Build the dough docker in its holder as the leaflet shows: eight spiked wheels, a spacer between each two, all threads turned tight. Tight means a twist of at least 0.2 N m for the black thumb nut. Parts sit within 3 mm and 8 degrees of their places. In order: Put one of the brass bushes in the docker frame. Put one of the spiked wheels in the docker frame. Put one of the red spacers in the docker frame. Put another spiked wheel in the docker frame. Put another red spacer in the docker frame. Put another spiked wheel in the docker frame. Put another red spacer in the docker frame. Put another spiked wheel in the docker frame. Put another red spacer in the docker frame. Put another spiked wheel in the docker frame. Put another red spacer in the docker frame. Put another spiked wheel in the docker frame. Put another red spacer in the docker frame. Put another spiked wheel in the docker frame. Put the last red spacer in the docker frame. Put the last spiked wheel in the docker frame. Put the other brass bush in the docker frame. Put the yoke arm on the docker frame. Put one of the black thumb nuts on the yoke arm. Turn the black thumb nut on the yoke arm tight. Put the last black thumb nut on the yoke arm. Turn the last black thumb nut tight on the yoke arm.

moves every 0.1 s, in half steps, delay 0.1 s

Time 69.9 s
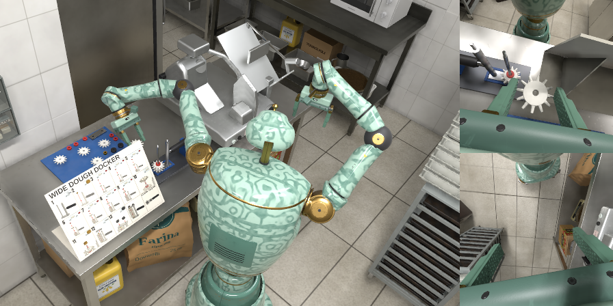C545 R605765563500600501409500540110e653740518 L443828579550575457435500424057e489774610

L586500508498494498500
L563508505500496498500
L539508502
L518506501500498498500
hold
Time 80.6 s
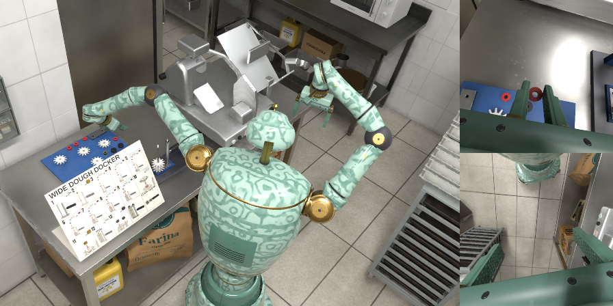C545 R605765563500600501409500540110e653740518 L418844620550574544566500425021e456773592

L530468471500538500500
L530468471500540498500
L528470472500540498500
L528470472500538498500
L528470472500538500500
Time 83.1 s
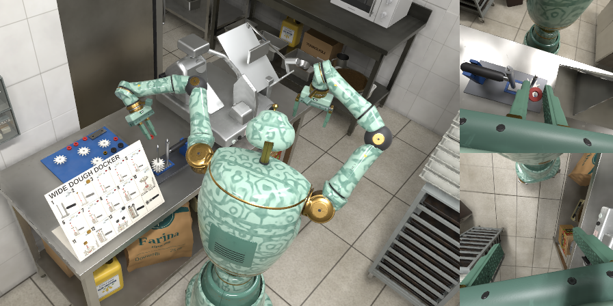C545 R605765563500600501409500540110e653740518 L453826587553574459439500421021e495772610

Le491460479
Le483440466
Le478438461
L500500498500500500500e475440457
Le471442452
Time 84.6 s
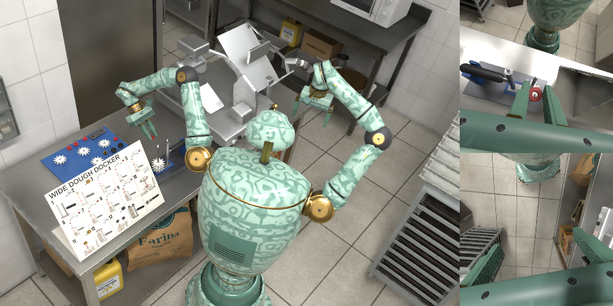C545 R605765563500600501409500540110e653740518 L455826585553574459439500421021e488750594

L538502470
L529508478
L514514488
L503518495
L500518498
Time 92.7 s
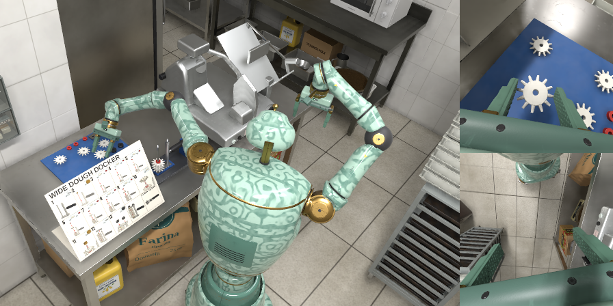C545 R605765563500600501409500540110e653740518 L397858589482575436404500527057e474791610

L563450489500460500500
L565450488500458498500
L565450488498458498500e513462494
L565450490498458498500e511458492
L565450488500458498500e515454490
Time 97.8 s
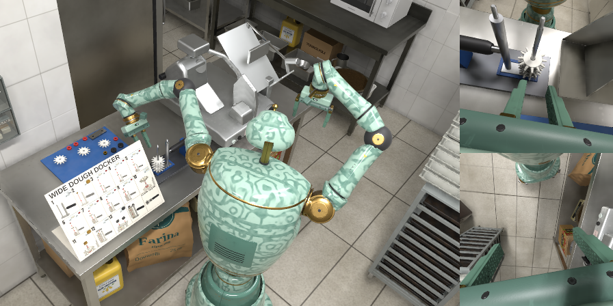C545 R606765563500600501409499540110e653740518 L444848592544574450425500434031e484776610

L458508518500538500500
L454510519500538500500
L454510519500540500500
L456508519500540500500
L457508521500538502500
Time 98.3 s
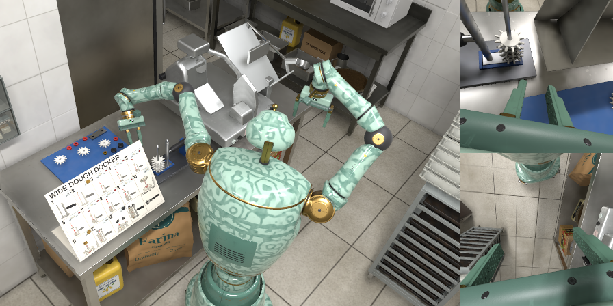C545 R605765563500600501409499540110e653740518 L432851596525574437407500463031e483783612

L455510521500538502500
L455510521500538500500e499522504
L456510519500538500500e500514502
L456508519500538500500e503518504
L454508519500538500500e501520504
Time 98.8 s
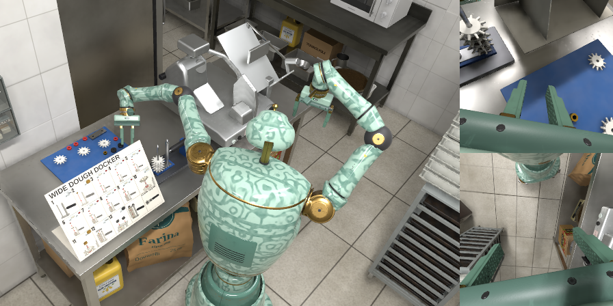C545 R605765563500600501409499540110e653740518 L419854602500574433400500500031e483789613

L455508521500538500500
L455510521502538502500
L455508521502540502500
L455508521500540500500
L455508523500538500500
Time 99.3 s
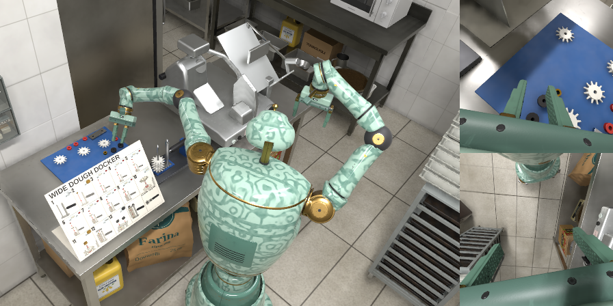C545 R606765563500600501409499540110e653740518 L407856608477574437406501534031e483794614

L455510523500538502500
L455508523502538502500
L457508521500538500500e500506500
L455508521500538500500e496502499
L455510523502540500500
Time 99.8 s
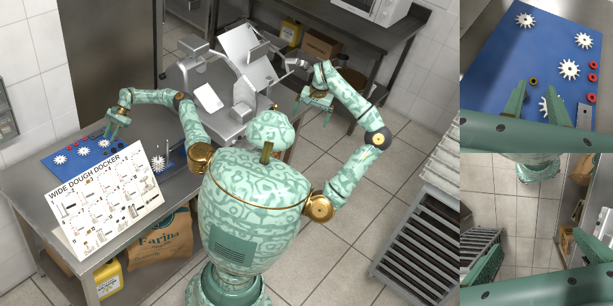C545 R605765563500600501409499540110e653740518 L397859613460574446421501561031e482797614

L455508523502540500500
L457508523500538502500
L457508523500538502500
L457508523500538500500
L455508521502538500500
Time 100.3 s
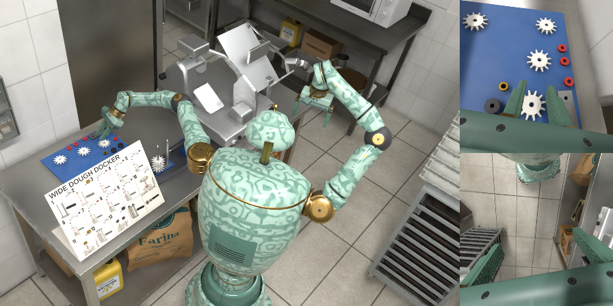C545 R605765563500600501409499540110e653740518 L385861619444574463446501584031e480798613

L455510521502538500500
L457510523502538500500
L459510522502538500500
L461508522502536500500
L464508519500534500500
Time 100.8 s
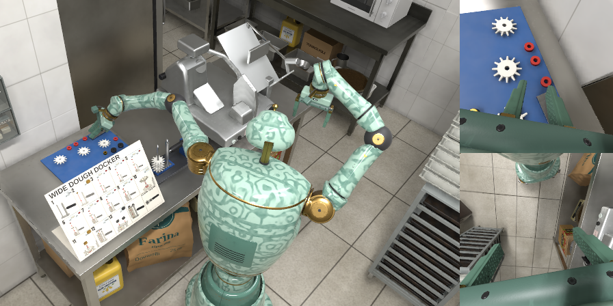C545 R605765563500600501409499540110e653740518 L374864624435575484477501597031e473797611

L470506515500528502500
L477504511502520502500
L487502506502512500500
hold
hold
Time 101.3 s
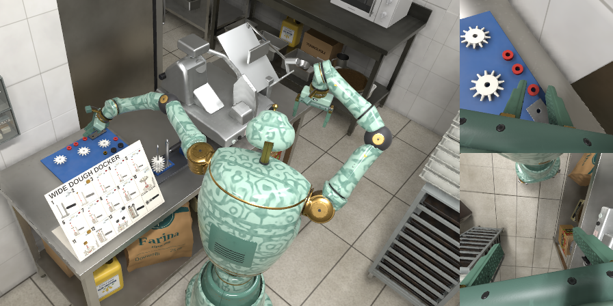C545 R605765563500600501409499540110e653740518 L369865627433574495493500600031e468795608

hold
hold
L496506499
L492514499
L487526496
L485534496
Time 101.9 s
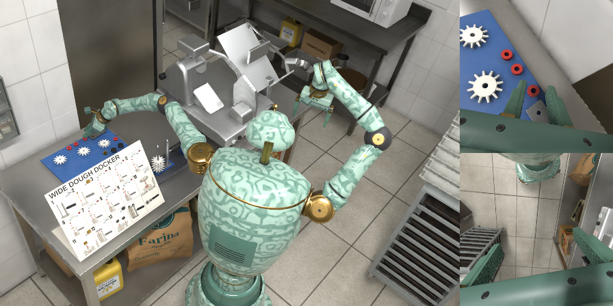C545 R605765563500600501409499540110e653740518 L367869626433574495493500600031e466798607

L490530498
L496522499
L500512500
L500506500
hold
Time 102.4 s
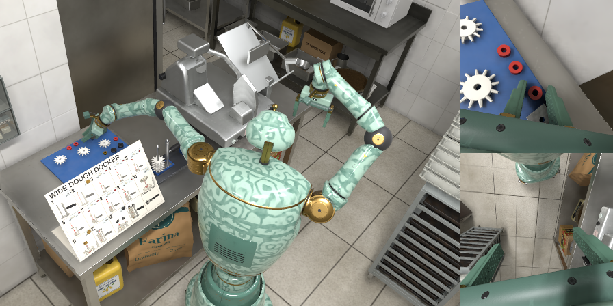C545 R605765563500600501409499540110e653740518 L366873627433574495493500600031e465803606

hold
L500498498500500500486
hold
hold
L500500500
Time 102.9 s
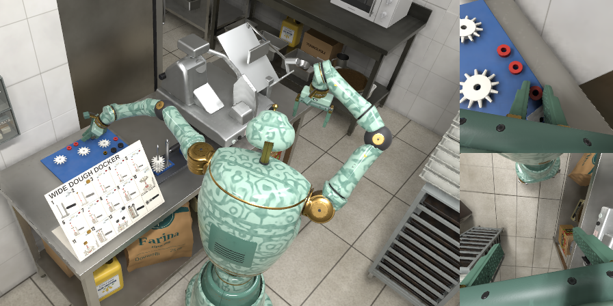C545 R605765563500600501409500540110e653740518 L366873626433574495493500600021e465803606

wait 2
L502486498
L504470497
L513452492
L522444487500498500500
L524456486500486500500
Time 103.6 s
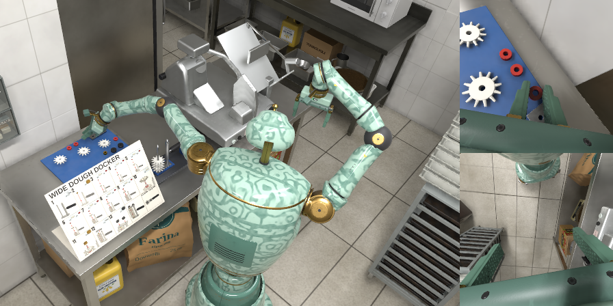C545 R605765563500600501409500540110e653740518 L368867626433574495493500600021e468795608

L522472487500472500500
L528480484500464500500
L537478478500462500500
L547472473498462500500
L550470470498460500500
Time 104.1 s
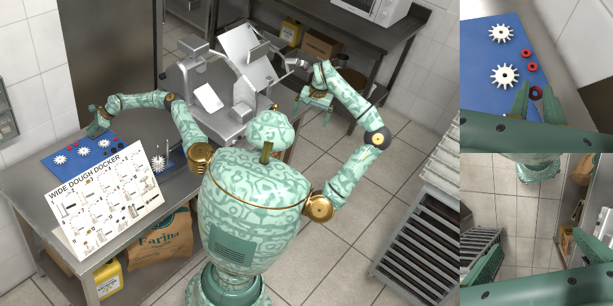C545 R605765563500600501409500540110e653740518 L377858621438574477464500593021e477796612

L550472470500460500500
L550474470500458500500
L552472470500458500500e521488505
L552470470498460498500e518482501
L552470468498460498500
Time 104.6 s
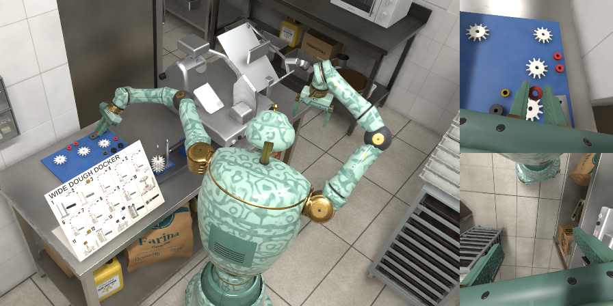C545 R605765563500600501409500540110e653740518 L389852615448574458436499577021e484793614

L552472470500458500500
L552474472500458500500
L552472472500460498500
L552472470500460498500
L552472470500458498500
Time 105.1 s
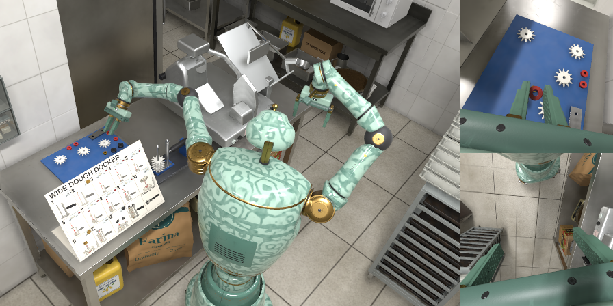C545 R605765563500600501409500540110e653740518 L403845608466575443414500550021e488789614

L552472472500458500500e501474496
L552472472498460500500e505468493
L554472472498460498500e503472493
L554472472500460498500e503474495
L552472472500458498500e503472492
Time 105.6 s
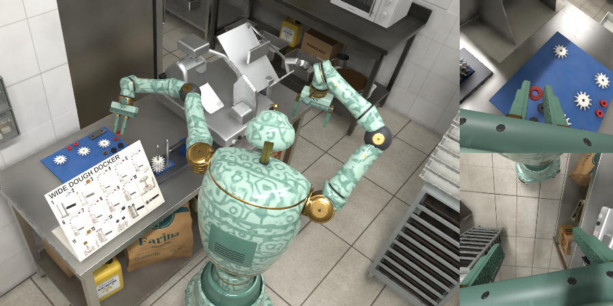C545 R606765563500600501409500540110e653740518 L417837601489574434401500517021e490782613

L552472472500458498500e502468490
L552472472500460498500
L551472474500460498500
L549474475500460500500
L545476477500460500500
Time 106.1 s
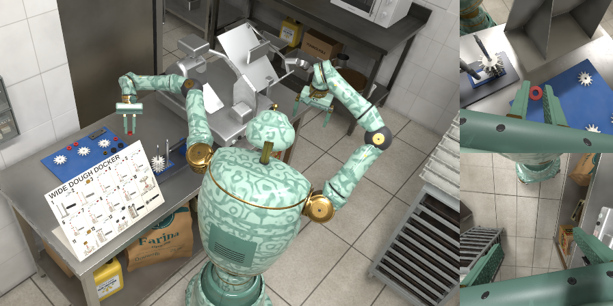C545 R606765563500600501409500540110e653740518 L430830595513574434402500481021e492774611

L540482480500460498500
L534488483500460498500
L532490483500464498500e490474485
L538490482500468500500e498472486
L555492474500468500500
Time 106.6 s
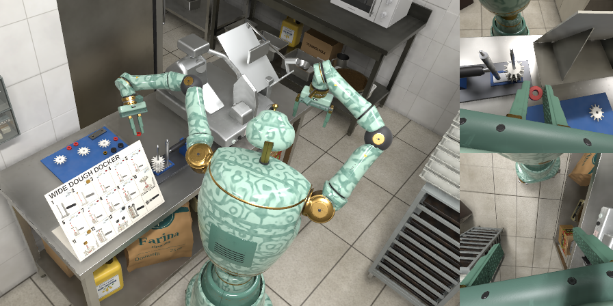C545 R605765563500600501409500540110e653740518 L441826590535574443415500447021e491768608

L572496465500466500500
L574502465500464500500
L566508468500462498500
L551510474500468498500
L536508483500478498500
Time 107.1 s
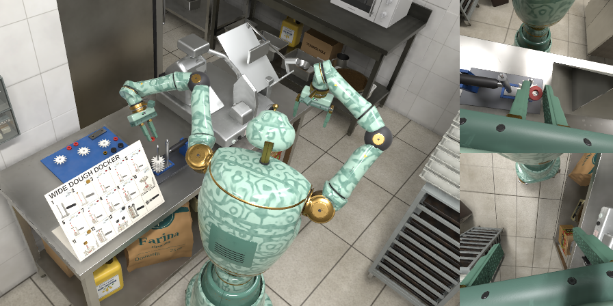C545 R606765563500600501409500540110e653740518 L457827583550574456434500425021e499763607

L519504491500488500500
hold
hold
hold
hold
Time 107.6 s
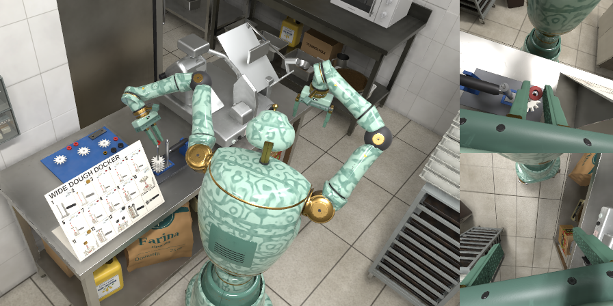C545 R605765563500600501409500540110e653740518 L461828581553574460440500420021e500763606

L498508498
L497516496
L497522496e495508505
L500522498
L500524500
L500528500
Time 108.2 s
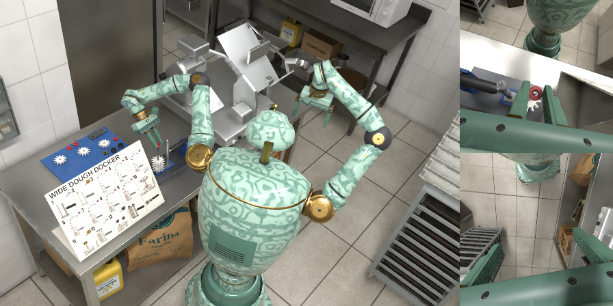C545 R605765563500600501409500540110e653740518 L460833581554574459440500420021e498766608

L500540500
L500554498
L500564498
L500568498
L500554498
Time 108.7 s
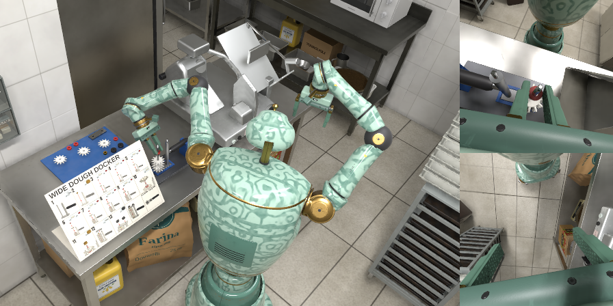C545 R605765563500600501409499540110e653740518 L461845581554574459440500420021e495775612

L500534498
L500516500
L500506500500500500510
L500502500500500500506
hold
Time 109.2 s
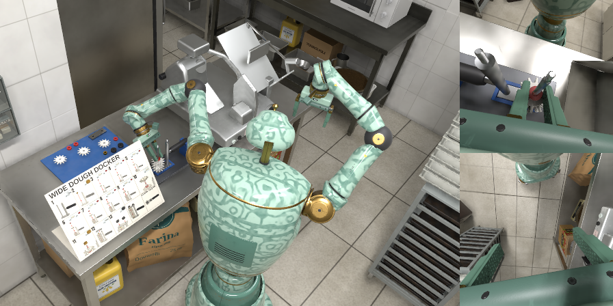C545 R605765563500600501409499540110e653740518 L461852581554574460440500420030e494778613

hold
L500498498
hold
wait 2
L491492505
L480482515
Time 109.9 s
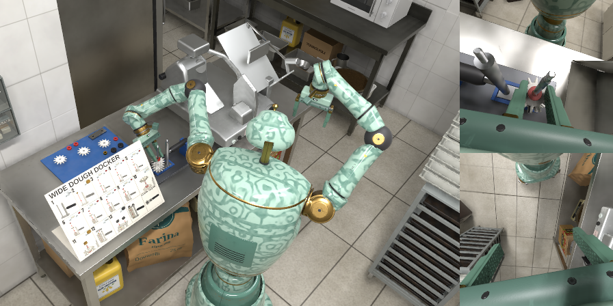C545 R606765563500600501409500540110e653740518 L460852581554574460440500420027e494777612

L463474524
L449472526500502500540
L450482519500514500500e469496493
L457494508500526500500
L454504503500532500500
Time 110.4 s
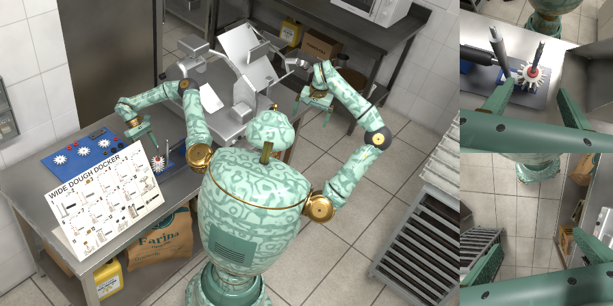C545 R605765563500600501409500540110e653740518 L449847586550574455432500426067e487776611

L446508502500536500500
L438512503500538500500
L436512501500540500500
L436512501500540502500
L434510502500540502500
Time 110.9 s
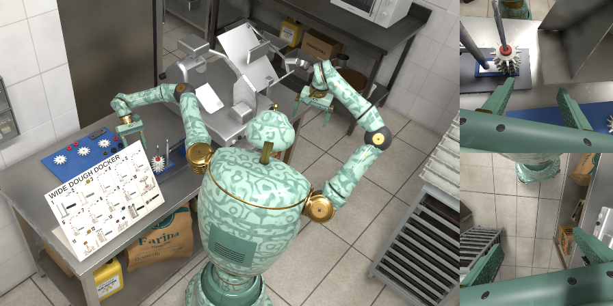C545 R605765563500600501409499540110e653740518 L431850587530574440410500456067e483785612

L434510502500540502500e486526502
L434512502500540500500
L434512502500540500500
L434512504500540502500
L434510504500540502500
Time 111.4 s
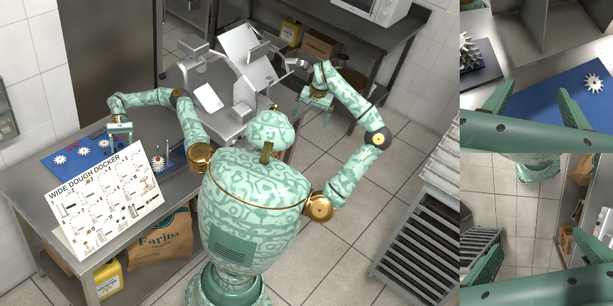C545 R605765563500600501409499540110e653740518 L416853587510574433401501486067e479792612

L434510504502540502500
L432510504502540500500
L432512502500540500500
L434512504500540502500e488518498
L434512504500540502500e487512496
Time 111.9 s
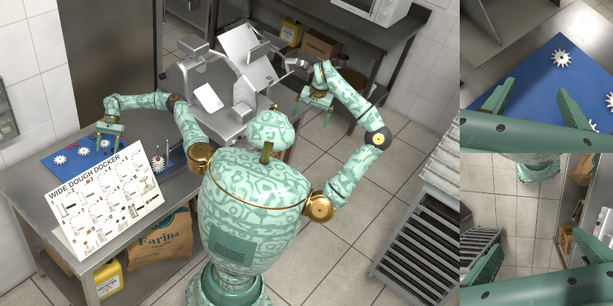C545 R605765563500600501409499540110e653740518 L398856588486574435402501521067e475798612

L434510506500540502500
L434510504500540502500
L434512504500540502500
L434510506500540500500
L434510506502540500500
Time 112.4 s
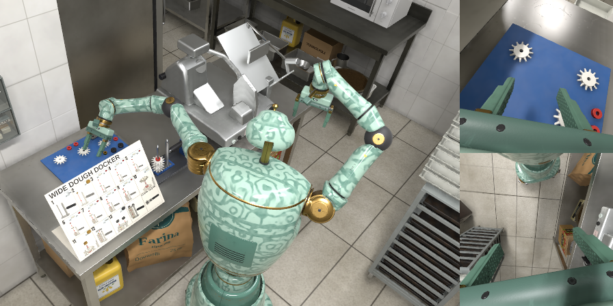C545 R605765563500600501409499540110e653740518 L381859589464574443416501554067e471802609

L434512504502540500500
L434512504500540502500
L434510506500542502500
L434510506502542502500e469492482
L436512505502540500500e458488476
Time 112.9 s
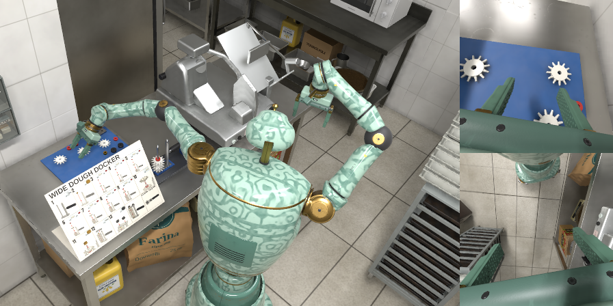C545 R605765563500600501409499540110e653740518 L363863590445575462443500582067e463803605

L438512505500538500500
L440510505500536502500
L452508503502530502500
L464506503502522502500
L480504503502514500500
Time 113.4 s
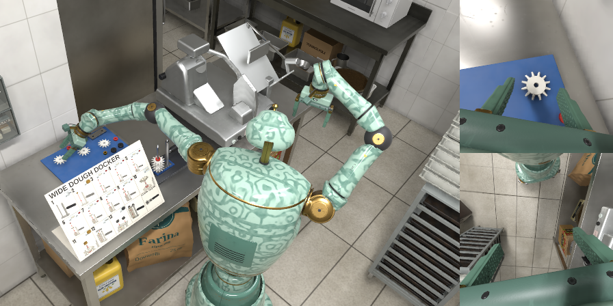C545 R605765563500600501409499540110e653740518 L350865591437574477466500594067e454802598

hold
hold
hold
L495506497
L491514493
L487526492
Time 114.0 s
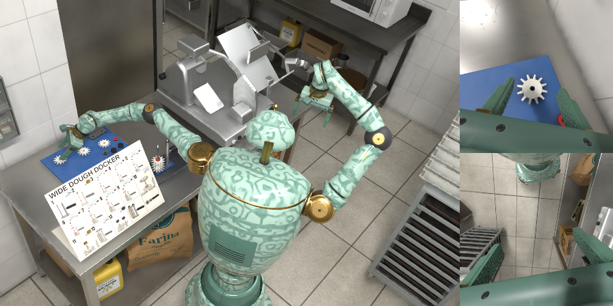C545 R606765563500600501409499540110e653740518 L349866591437575478467500594067e452803597

L485534492
L489532494
L495522497
L500512498
L500506500
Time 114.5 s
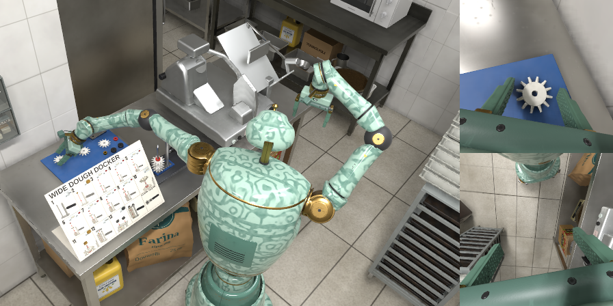C545 R605765563500600501409500540110e653740518 L347873589437575478467500594067e449808594

hold
hold
L500500498500500500486
hold
hold
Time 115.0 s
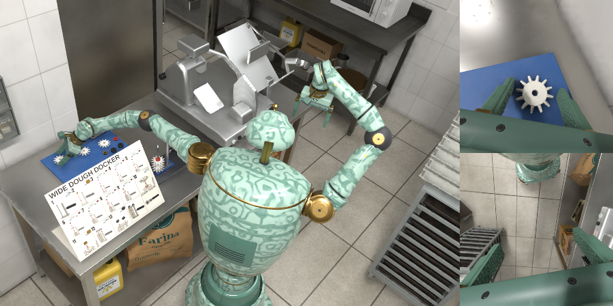C545 R605765563500600501409500540110e653740518 L347874589437575479467500595057e449808593

hold
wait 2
L500486500
L504472499
L516456500
L526446496500498502500
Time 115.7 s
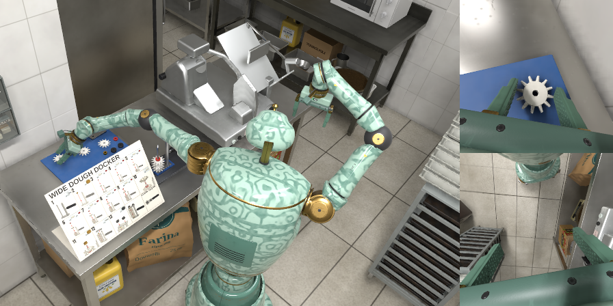C545 R605765563500600501409500540110e653740518 L347870589437575478467500595057e451804596

L528454496498488502500
L527470494498476500500
L537478492498468500500
L551476492500464500500e534494525
L564470493500462500500
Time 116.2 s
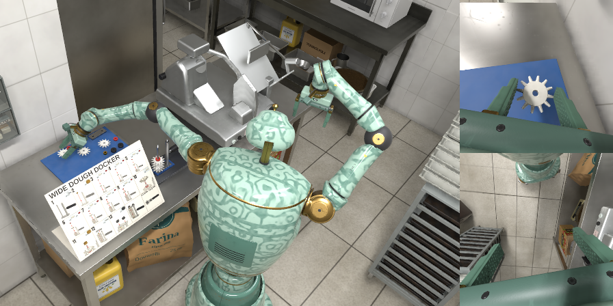C545 R605765563500600501409500540110e653740518 L357860588442574466449500586057e459801603

L570468492500462500500
L569470490500460500500
L569470490500460498500
L569470490500460498500
L572470491500460500500
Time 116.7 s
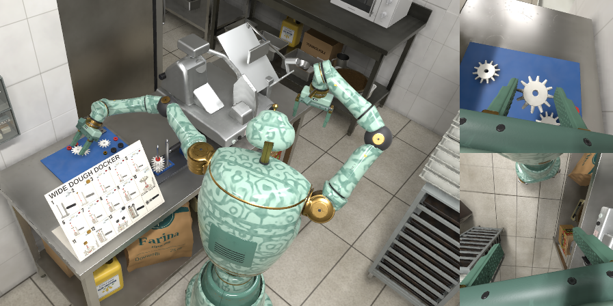C545 R605765563500600501409500540110e653740518 L373853587455574450425499567057e470798609

L571470489500460500500
L572470491500460498500
L570470492500460498500
L572470491498460498500e521474505
L571470489498460498500
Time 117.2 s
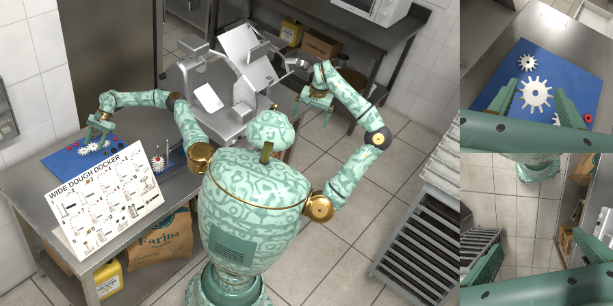C545 R605765563500600501409500540110e653740518 L392845585475575438407499537057e477793612

L572470491500460498500
L572470491500460500500
L570470492500460500500
L572470491500460498500
L572470491500460498500e516462496
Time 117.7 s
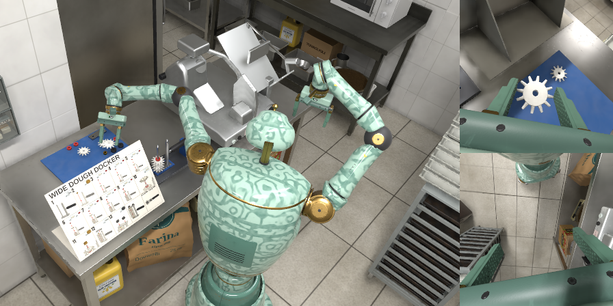C545 R605765563500600501409500540110e653740518 L410837584497574433400499503057e483786613

L570468494500460498500
L570470494500460498500
L568472494500462498500
L564474495500462498500
L554478494500462498500
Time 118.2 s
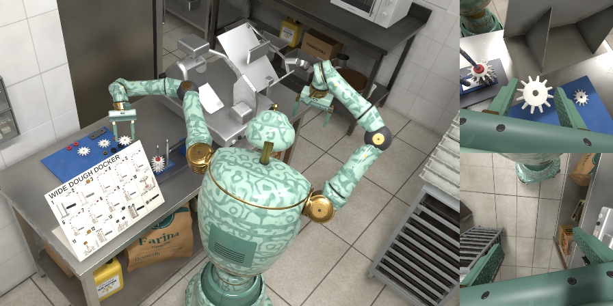C545 R605765563500600501409500540110e653740518 L429829583522575437406499466057e489777611

L546484495500462498500
L542490496500466498500
L544492498500470500500
L562492495500470500500e525472492
L580496492500468500500e541468492
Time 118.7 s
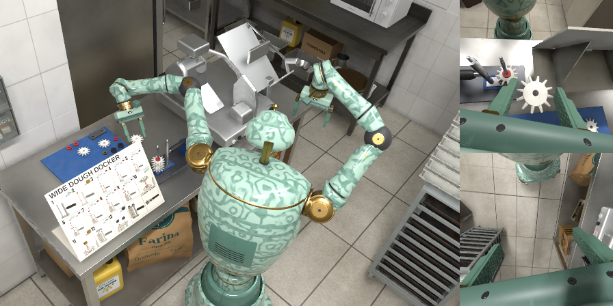C545 R605765563500600501409500540110e653740518 L440826583538574445418499442057e492771609

L586504493500466500500
L578510495500466498500
L558510495502472498500
L538508496502480498500
L520504497500490500500
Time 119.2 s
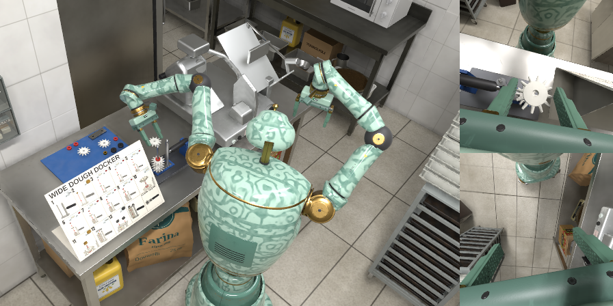C545 R605765563500600501409500540110e653740518 L459828582552575458437500422057e500766608

hold
L500500500
hold
hold
Le492474485
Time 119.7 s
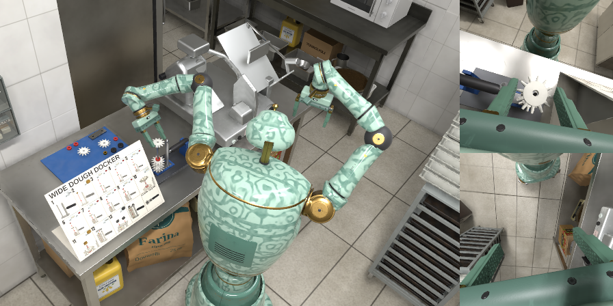C545 R605765563500600501409500540110e653740518 L461828582553574459439499421057e501766608

Le481450468
Le476440459
Le474444457
L500500498500500500500e469448456
Le474460463
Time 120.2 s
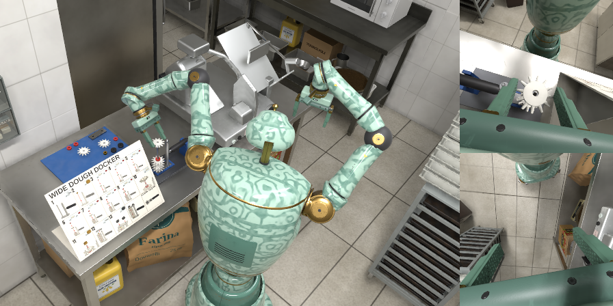C545 R605765563500600501409500540110e653740518 L461828582553574459439500421057e495753599

hold
hold
hold
L500508498
L499516496
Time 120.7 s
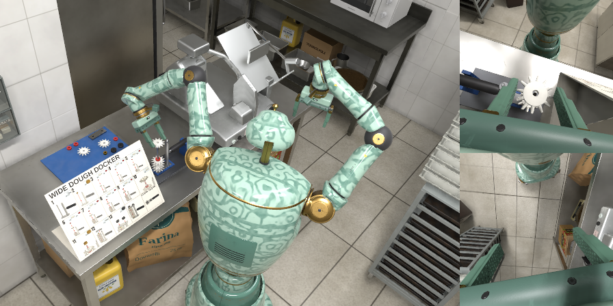C545 R606765563500600501409500540110e653740518 L461829581553574459439499421057e493751596

L499524496
L500528498
L500534500
L500540500
L500556498e480528517
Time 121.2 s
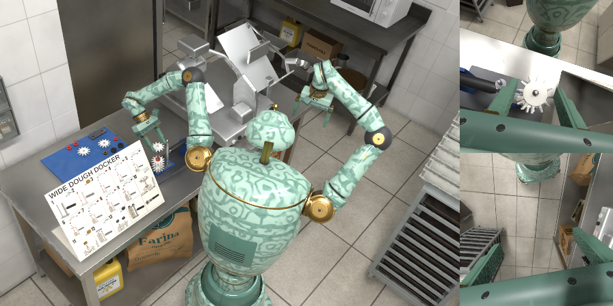C545 R605765563500600501409499540110e653740518 L461836581553574459439500421057e491755600

L500570498e477534520
L500562498e478532517
L500542500
L500520500
L500508498500500502510
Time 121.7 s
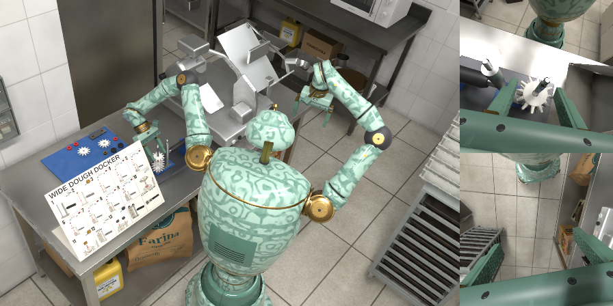C545 R605765563500600501409500540110e654740518 L461850581553574459439500421057e486762603

L500502498500500500506
hold
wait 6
L500498498
hold
hold
